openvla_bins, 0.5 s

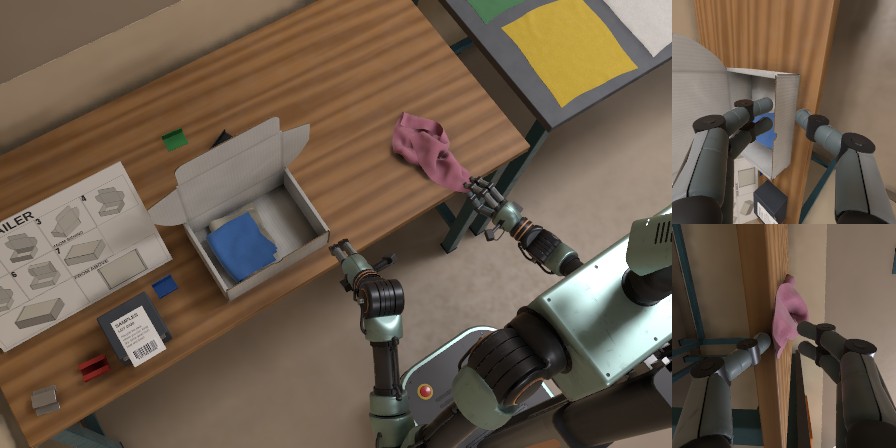R 339 -89 1854, -73 -63 28, 2 -43 -90, 28, tips 0 -23 146, 12 21 147, -12 22 146. L 16 75 1591, -30 -28 91, 40 83 38, 22, tips 0 20 145, 12 -19 146, -12 -19 146. Base. Camera 2476, 6 -37 -93

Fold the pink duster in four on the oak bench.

128 128 128 128 128 128 19 128 134 128 128 121 128 128 122 128 128 128 128 128 128 128 46 128 128 128 128 128 128 128 128 128 128 128 128
